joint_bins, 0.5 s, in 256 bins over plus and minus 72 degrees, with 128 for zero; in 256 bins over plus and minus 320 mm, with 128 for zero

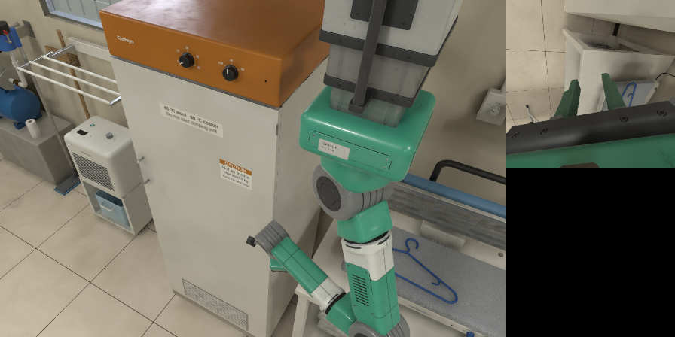R joints -61 -36 -12 130 -28 -90 -43, 101 164 175, 36 -5 -93, 86 39 32, 36. Torso joints 481. Base. Camera -560 -105 1232, 63 37 -68, 51 -86 0

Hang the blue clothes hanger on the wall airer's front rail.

128 128 128 128 128 128 128 82 128 128 107 128
